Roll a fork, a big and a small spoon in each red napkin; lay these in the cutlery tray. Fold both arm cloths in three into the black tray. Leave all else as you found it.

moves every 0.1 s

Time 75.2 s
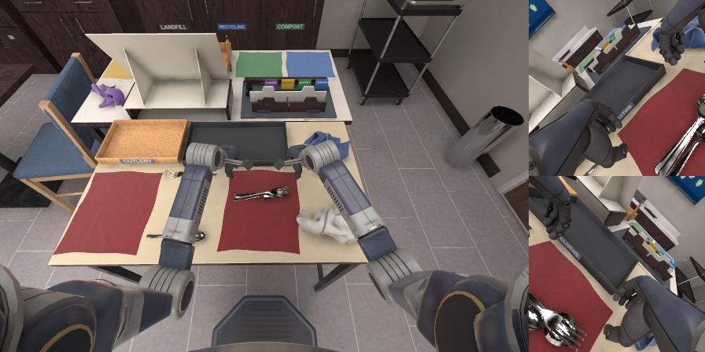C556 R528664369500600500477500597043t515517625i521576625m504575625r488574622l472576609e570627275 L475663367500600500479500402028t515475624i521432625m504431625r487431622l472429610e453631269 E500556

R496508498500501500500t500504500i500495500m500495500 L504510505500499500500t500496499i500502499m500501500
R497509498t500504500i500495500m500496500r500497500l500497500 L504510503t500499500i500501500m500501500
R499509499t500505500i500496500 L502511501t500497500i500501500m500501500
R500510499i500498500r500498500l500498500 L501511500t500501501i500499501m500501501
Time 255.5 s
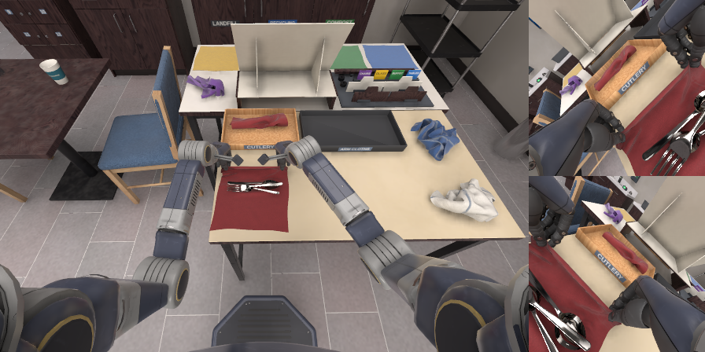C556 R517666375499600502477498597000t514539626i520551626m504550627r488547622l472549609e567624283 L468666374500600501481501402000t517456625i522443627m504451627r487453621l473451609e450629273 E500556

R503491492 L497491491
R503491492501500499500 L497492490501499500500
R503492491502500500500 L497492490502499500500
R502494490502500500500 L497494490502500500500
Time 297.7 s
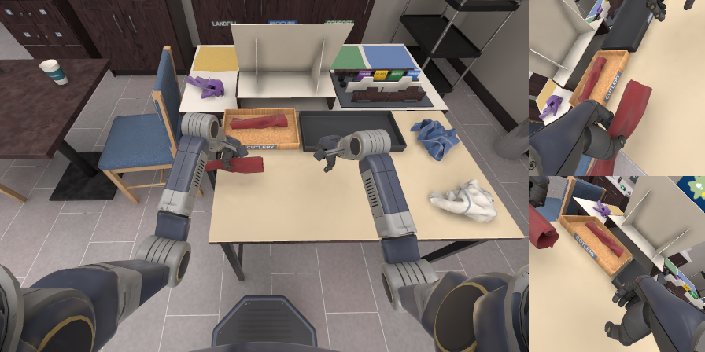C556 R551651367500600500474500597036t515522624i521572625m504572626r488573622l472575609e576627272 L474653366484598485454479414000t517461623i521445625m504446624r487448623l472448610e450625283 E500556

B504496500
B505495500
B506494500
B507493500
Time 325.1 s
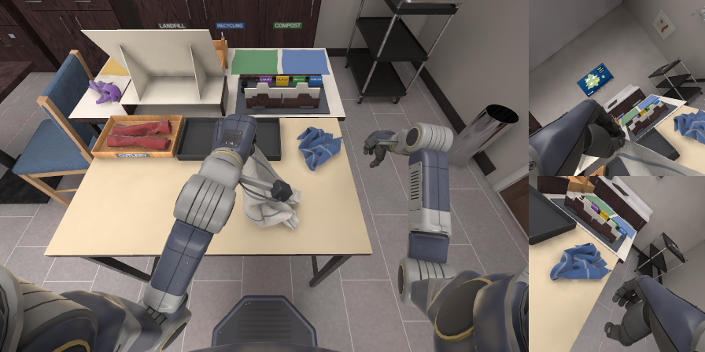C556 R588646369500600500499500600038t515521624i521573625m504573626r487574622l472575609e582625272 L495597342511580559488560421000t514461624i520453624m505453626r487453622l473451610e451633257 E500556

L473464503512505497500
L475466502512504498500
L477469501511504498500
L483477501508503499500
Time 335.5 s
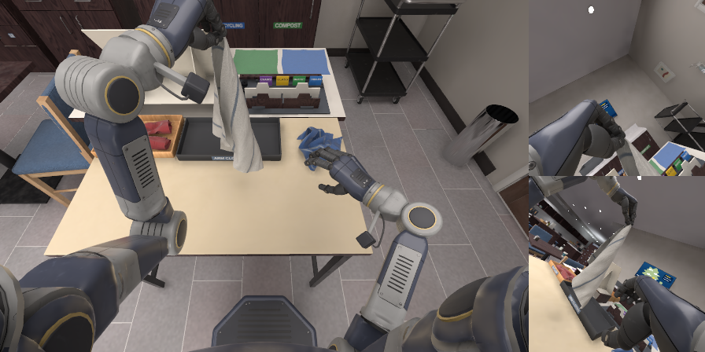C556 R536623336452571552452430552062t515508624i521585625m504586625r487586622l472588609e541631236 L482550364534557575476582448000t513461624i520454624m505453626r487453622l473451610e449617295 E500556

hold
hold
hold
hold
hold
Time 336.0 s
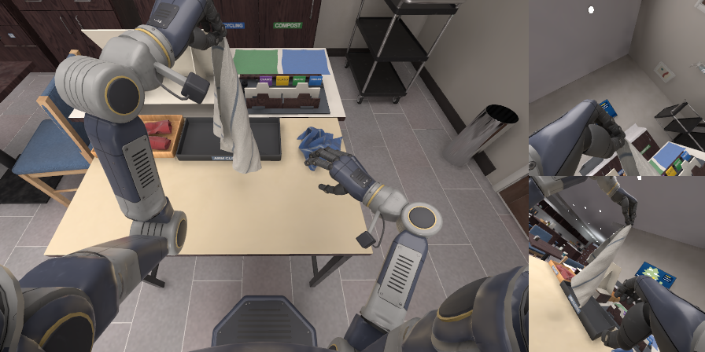C556 R536623336452571552452430552062t515508624i521585625m504586625r487586622l472588609e541631236 L482550364534557575476582448000t513461624i520454624m505453626r487453622l473451610e449617295 E500556

R500501499m500499500 L500500497500498500500
R500501499499501499500m500500501r500498500l500498500 L499502496500495500500
R499502499498502498500t500505500i500497500m500499500 L499504493499491500500
R499502499497503498500t500503500m500497500r500497500l500497500 L499505491499487500500
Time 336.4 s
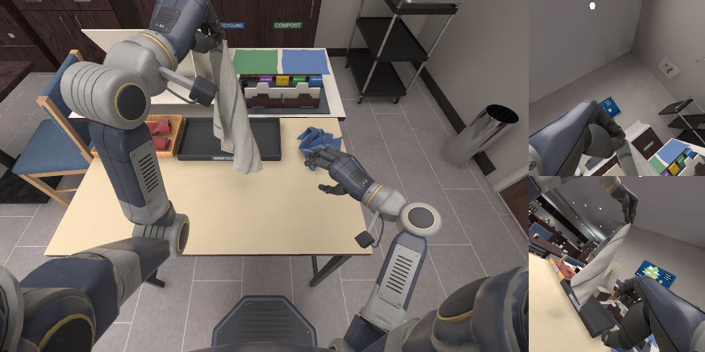C556 R536623336454572552452431554061t515509624i521584625m504586625r487584622l472586609e540631235 L482551363528558577480582446000t513461624i520454624m505453626r487453622l473451610e450618294 E500556

R499503499497503497500t500503500i500498500m500499500 L499506490499484500500
R500503499497503497500t500508500i500496500m500497500r500497500l500497500 L498506490499483501500
R500504499497504497500t500501500i500499500m501500500 L497506489499482501500
R499504499496504497500t500505500i500497500m500498500r500497500l500497500e494498498 L497507490499482500500
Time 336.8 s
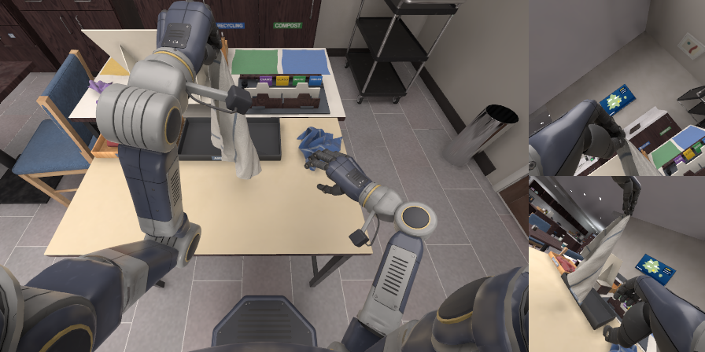C556 R536625336459576550452435559052t515515625i521581625m504583625r487582622l472583609e539631234 L480554360511559580492581442000t514461624i520454624m505454625r487453622l473451610e456620291 E500556

R498504499496503497500t500499500m500497500 L497507490499482500500
R499504499497503497500t500503500m500499500r500497500l500498500 L496506490499482501500
R498504499497504497500t500508499i500496500m500498500 L495507489499483500500
R498504498497504498500t500499500i500499500r500498500l500498500 L494509488499483500500
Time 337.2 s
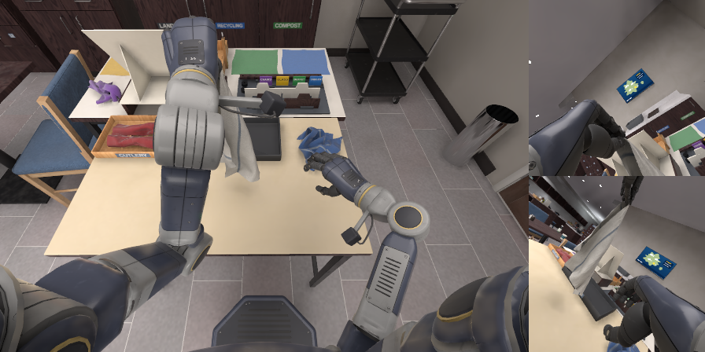C556 R535628336466581548452442566046t515518624i521578625m504581625r487578622l472580609e537630233 L478558355488560579510580441000t514461624i520454624m505454625r487453622l473451610e461621289 E500556

R497505498497503498500t500503500i500497500m500497500 L491510487498482500500
R496505498497503498500t500499500m500497500r500498500l500498500 L489511487498482500500
R496505497497503498500t500501500m500499500 L489511487498482500500
R496505497498503498500t500506499i500496500m500499500r500498500l500498500 L490511486498483499500
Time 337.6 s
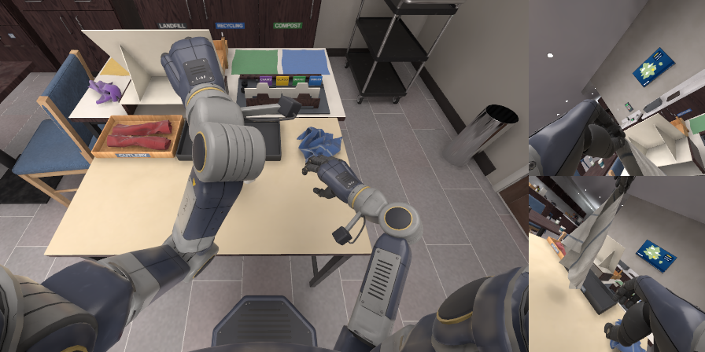C556 R534630336471584545454446571042t515519624i521575625m504578625r487576622l472578609e535629231 L473563350468562571526578443000t514461624i520454624m505454625r487453622l473451610e464621286 E500556

R496505498498503499500t500501500i500499500 L490510487499484499500
R497504498498502499500t500505500i500497500m500498500r500498500 L491509488499485500500
R498503498498502499500t500498500i500501500m500496500 L493507491499489500500
R498502498499501499500 L496504494499493500500
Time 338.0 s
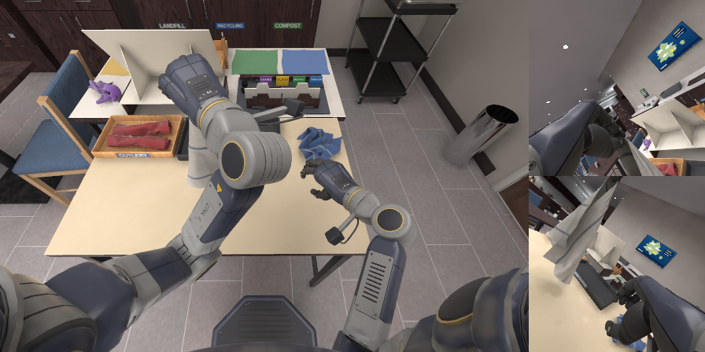C556 R533632335474586544456449574036t515523624i521573625m504577625r487574622l472577609e533628229 L469567345455563563537577449000t514461624i520454624m505454625r487453622l473451610e466622285 E500556

Rt500497500i500501500 L497502496499496500500
hold
hold
hold
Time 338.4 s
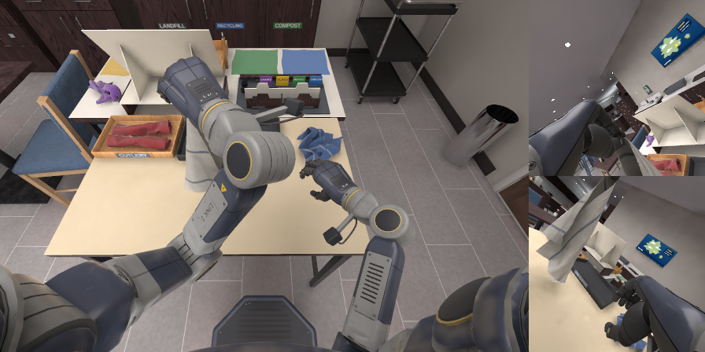C556 R533633335474586543456450574038t515521624i521574625m504574625r487574622l472577609e533628229 L468568344452564560540577450000t514461624i520454624m505454625r487453622l473451610e466622285 E500556

hold
hold
hold
hold
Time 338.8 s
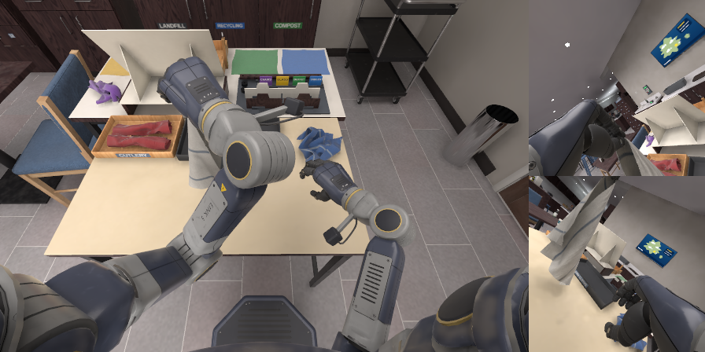C556 R533633335474586543456450574038t515521624i521574625m504574625r487574622l472577609e533628229 L468568344452564560540577450000t514461624i520454624m505454625r487453622l473451610e466622285 E500556

hold
hold
L499500499
L497503501
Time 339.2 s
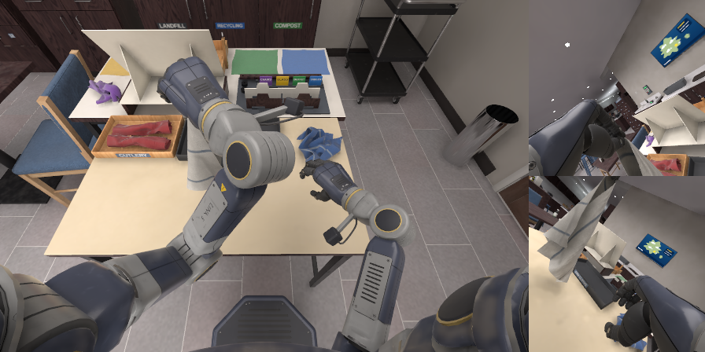C556 R533633335474586543456450574038t515521624i521574625m504574625r487574622l472577609e533628229 L468568344452564560540577450000t514461624i520454624m505454625r487453622l473451610e466622285 E500556

L493507503499500499500
L487512505
L483517508498500498500
L480521510498500498500
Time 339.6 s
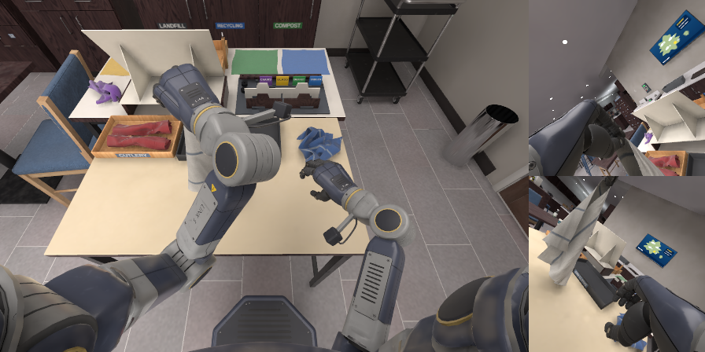C556 R533633335474586543456450574038t515521624i521574625m504574625r487574622l472577609e533628229 L464572347453566559541576448000t514461624i520454624m505454625r487453622l473451610e462625281 E500556

L478522511498500498500
L478523511497501497500
L478524511496501497500
L477524512496501497500
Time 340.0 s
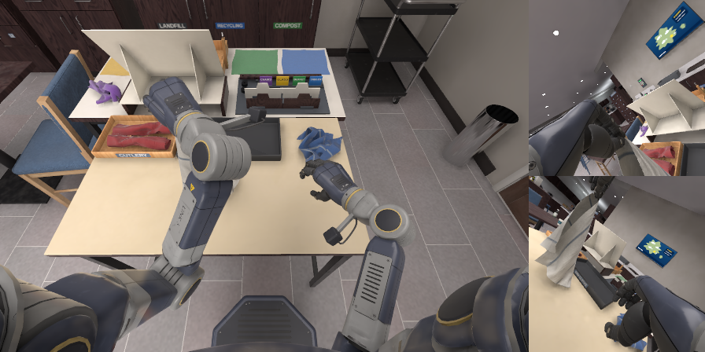C556 R533633335474586543456450574038t515521624i521574625m504574625r487574622l472577609e533628229 L454584353456571556543571444000t514461624i520454624m505454625r487453622l473451610e456629274 E500556

L477524513496501497500
L477523513495501496500
L477523513495502496500
L477524512496502497500
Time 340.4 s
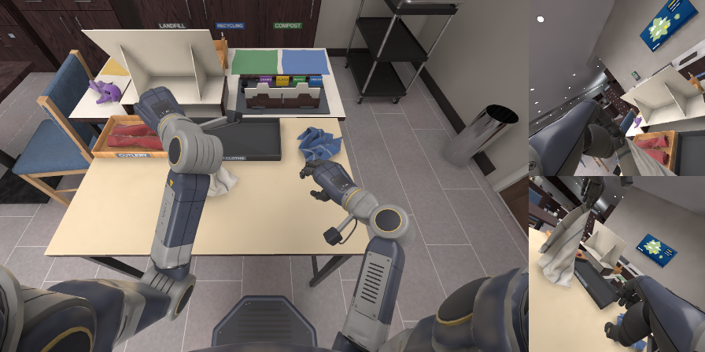C556 R533633335474586543456450574038t515521624i521574625m504574625r487574622l472577609e533628229 L445593358461576552546565439000t514461624i520454624m505454625r487453622l473451610e453631269 E500556

L477524512496502497500
L477524512495502496500
L477523513495502496500
L478524513494503496500
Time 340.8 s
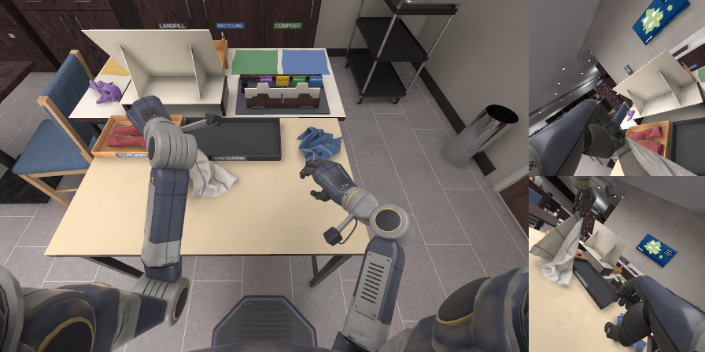C556 R533633335474586543456450574038t515521624i521574625m504574625r487574622l472577609e533628229 L434606364468582546547557433000t514461624i520453624m505454626r487453622l473451610e450631266 E500556

L478524512494505496500
L478524512494505496500
L477524512494505497500
L477524512494505497500
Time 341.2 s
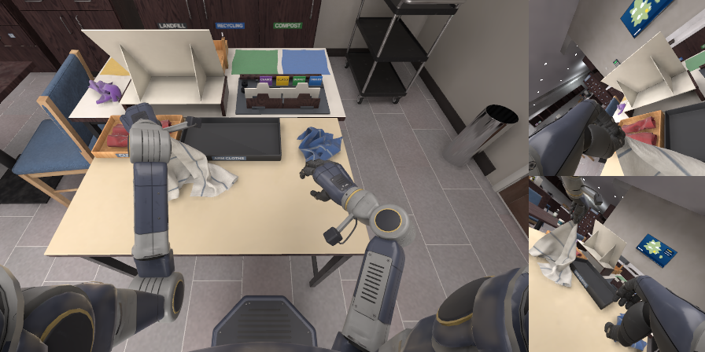C556 R533633335474586543456450574038t515521624i521574625m504574625r487574622l472577609e533628229 L424617370476588540545547424000t514461624i520453624m505453626r487453622l473451610e448631267 E500556

L478524512493505496500
L479522512494505496500
L481520510495505497500
L486515507496503498500
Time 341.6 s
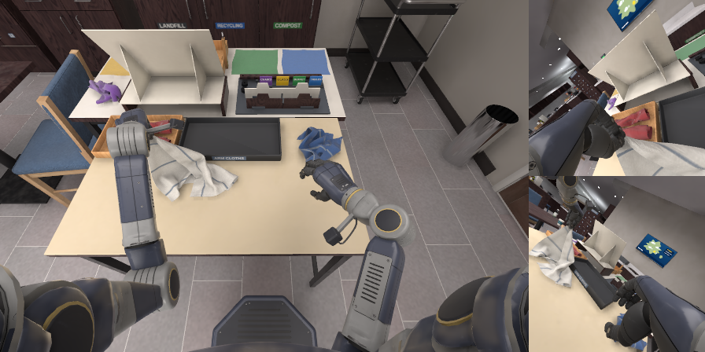C556 R533633335474586543456450574038t515521624i521574625m504574625r487574622l472577609e533628229 L416626375483593534542538418000t514461624i520453624m505453626r487453622l473451610e446630270 E500556

L491510504497502498500
hold
hold
L501499499
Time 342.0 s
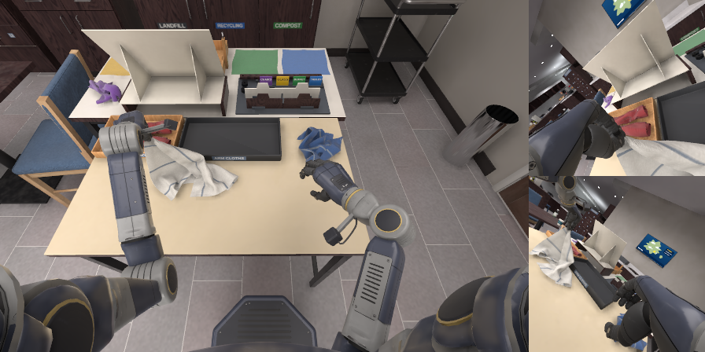C556 R533633335474586543456450574038t515521624i521574625m504574625r487574622l472577609e533628229 L413630376486594531541534415000t514461624i520453624m504453626r487453622l473451610e445629272 E500556

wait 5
L501499499
L502499499 B500502500
L504499499 B500504500
L506500499 B500505500
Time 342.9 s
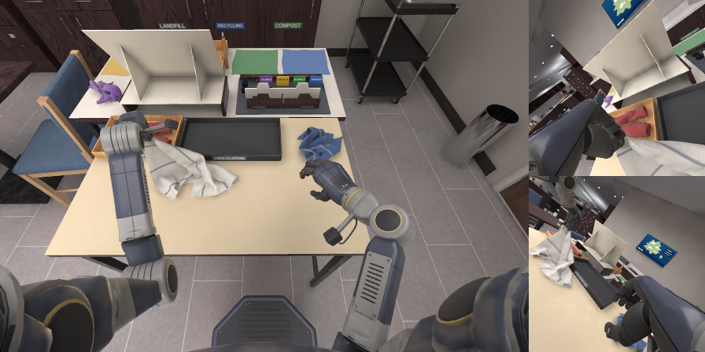C556 R533633335474586543456450574038t515521624i521574625m504574625r487574622l472577609e533628229 L413630377486594531541534415000t514461624i520453624m504453626r487453622l473451610e444629272 E500556

L506500499 B500506500
L508499499 B500508500
L510499499 B500510500
L512499499 B500512500
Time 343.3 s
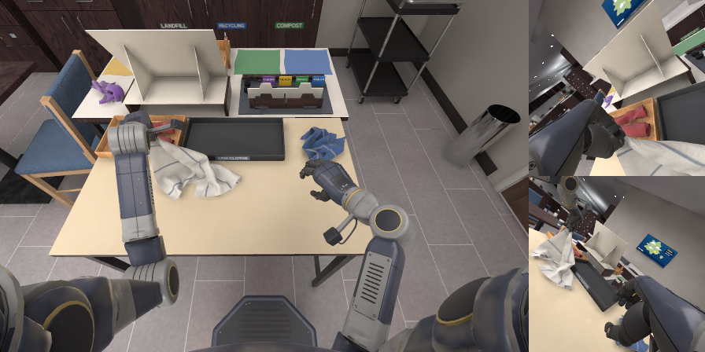C556 R533633335474586543456450574038t515521624i521574625m504574625r487574622l472577609e533628229 L417630377486594531541534415000t514461624i520453624m504453626r487453622l473451610e445630271 E500556

L513499499 B500513501
L513500499 B500513501
L514500499 B500514500
L516499500 B499515500
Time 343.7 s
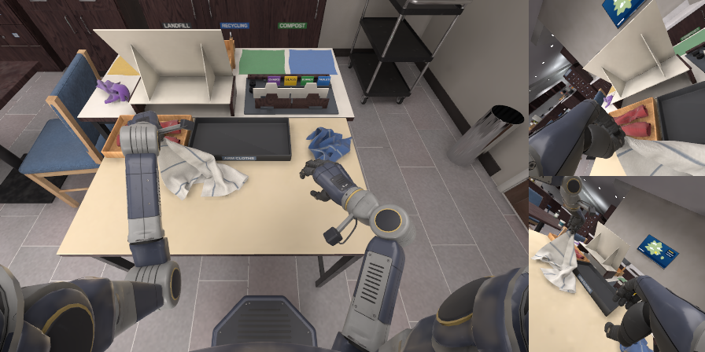C556 R533633335474586543456450574038t515521624i521574625m504574625r487574622l472577609e533628229 L423630377486594531541534415000t514461624i520453624m504453626r487453622l473451610e447630271 E500556

L516499500 B499516500
L516499499 B500516500
L516499498 B500516500
L517500499 B500516501
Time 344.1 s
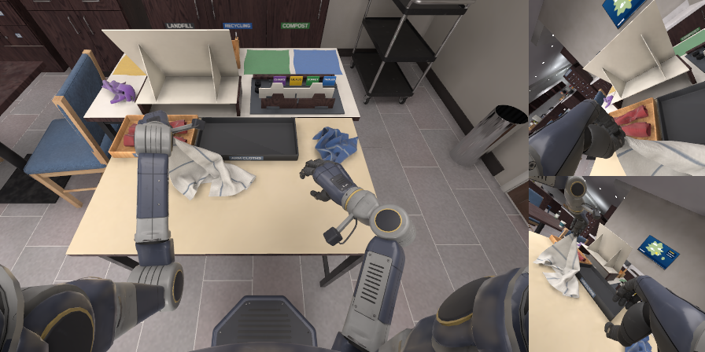C556 R533632335474586543456450574038t515521624i521574625m504574625r487574622l472577609e533628229 L430630377486594531541534415000t514461624i520453624m504453626r487453622l473451610e448630271 E500556

L517500500 B500516501
L516499499 B500516500
L515499499 B500515500
L515499499 B500515500
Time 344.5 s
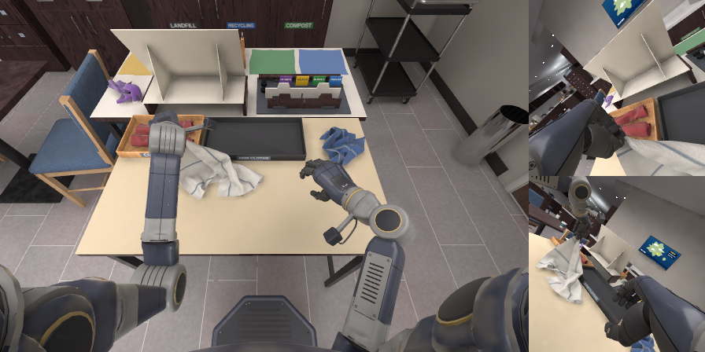C556 R533633335474586543456450574038t515521624i521574625m504574625r487574622l472577609e533628228 L437630377486594531541534415000t514461624i520453624m504453626r487453622l473451610e449630271 E500556

L514499499 B500514500
L513499500 B499512500
L512499500 B500511500
L510499499 B500510500
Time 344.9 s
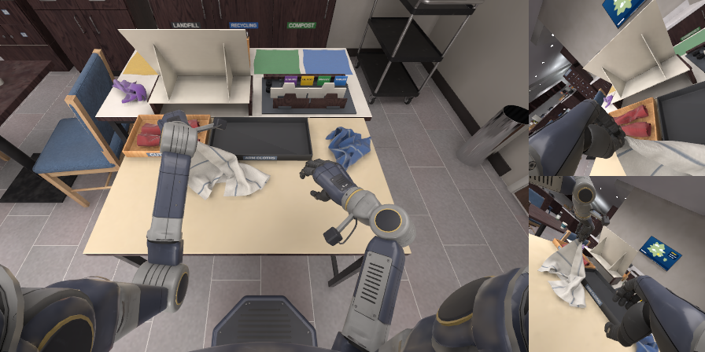C556 R533633335475586543456450574038t515521624i521574625m504574625r487574622l472577609e533628229 L442630377486594531541534415000t514461624i520453624m504453626r487453622l473451610e451630271 E500556

L509499499 B500508500
L507500499 B500506500
L506499499 B500505500
L504499499 B500504500
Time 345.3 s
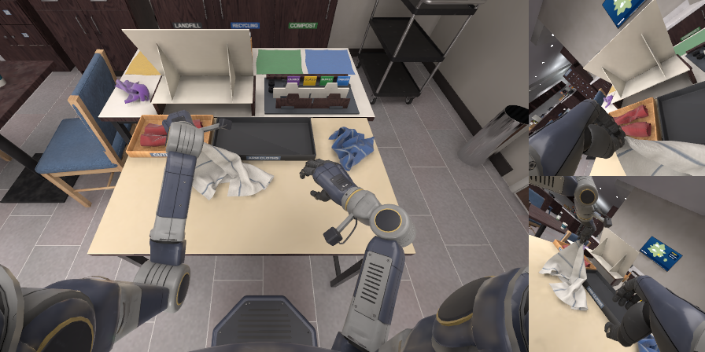C556 R533633335474586543456450574038t515521624i521574625m504574625r487574622l472577609e533628229 L445630377486594531541534415000t514461624i520453624m504453626r487453622l473451610e451630272 E500556

hold
hold
L501499499
hold
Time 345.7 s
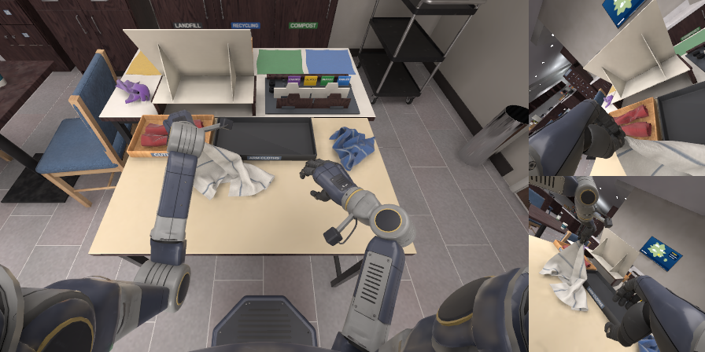C556 R533633335474586543456450574038t515521624i521574625m504574625r487574622l472577609e533628229 L446630377486594531541534415000t514461624i520453624m504453626r487453622l473451610e451630272 E500556

hold
hold
R497501500499501499500 L496502498499502500500
R494503502497503499500 L492505497498504499500
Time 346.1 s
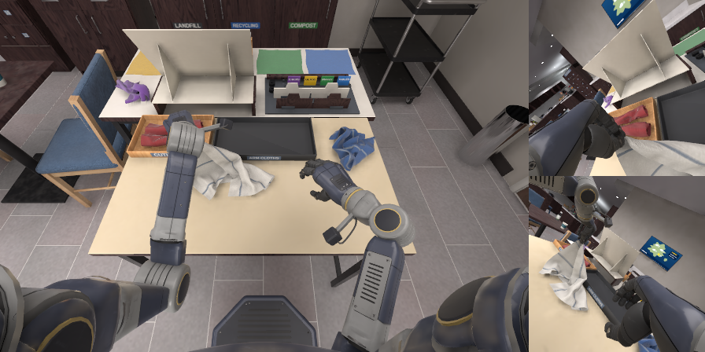C556 R533633335475587543456450575038t515521624i521574625m504574625r487574622l472577609e533628228 L445631377486594530540533414000t514461624i520453624m504453626r487453622l473451610e451630271 E500556

R488505505494505498500 L486511495497508499500
R483507508492506497500i500499500l501499500 L481515494495511499500
R480508510492508496500 L477518493494513498500
R479508511491509496500 L475519493494514498500
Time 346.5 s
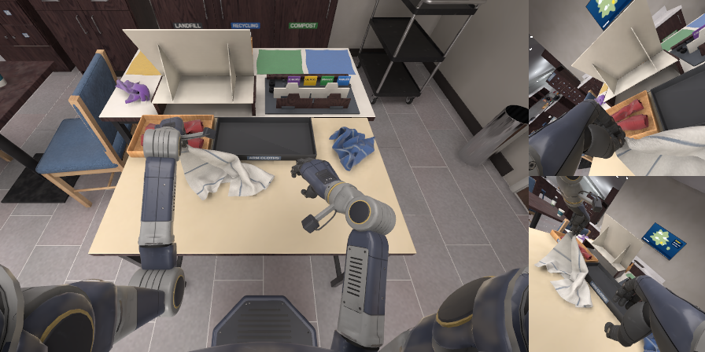C556 R526636339483592535461461583038t515521624i521573625m504574625r487574622l473576609e537629230 L438637375492596525527526407000t513461624i520454624m504452626r487453622l473451610e448631269 E500556

R478508511490508496500 L475520492493514498500
R478510511490508496500 L476519492493514499500
R480511509492508497500e573507547 L481515494495512500500
R483511506494507498500e569498552 L485512495496509500500
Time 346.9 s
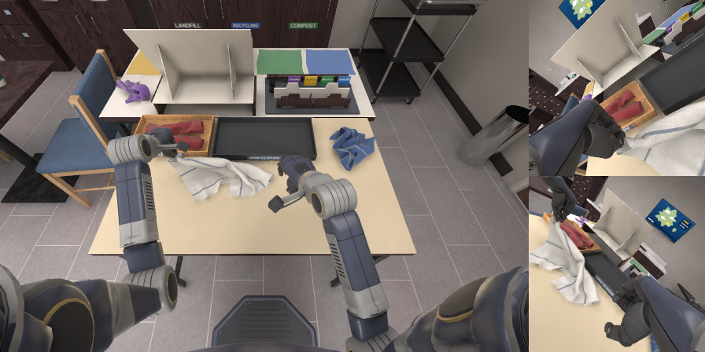C556 R518641343493597523470476592038t515521624i521573625m504574625r487574622l473576609e560634245 L428646372498599517508517402000t513460624i520454624m504452627r487453622l473451610e445631268 E500556

R483508505494506499500 L487510495496507500500
R479510507493507499500 L484513493495508500500
R471513510491508499500 L479517492493511500500
R467515511490509499500 L477518492493512500500
